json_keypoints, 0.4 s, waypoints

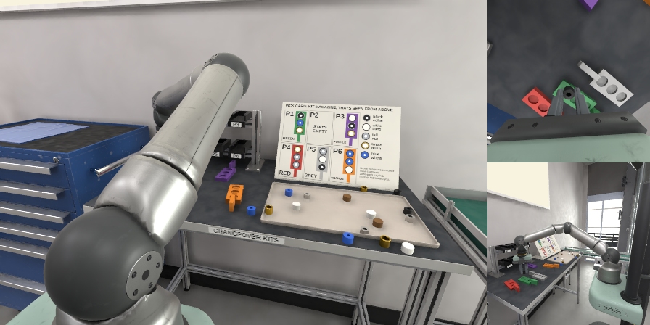R 594 241 58, 0 0 -100, -73 -68 1, 20. Base. Camera -149 -199 385, 91 22 -35, 24 -97 1
{"arm": {"points": [594.0, 241.2, 177.5, 608.3, 254.6, 57.4, 578.8, 227.0, 57.6]}, "base": [0.0, 0.0, 0.000]}

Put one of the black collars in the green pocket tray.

{"arm": {"points": [598.3, 260.7, 173.3, 605.1, 268.1, 53.3, 591.3, 253.6, 53.3]}}
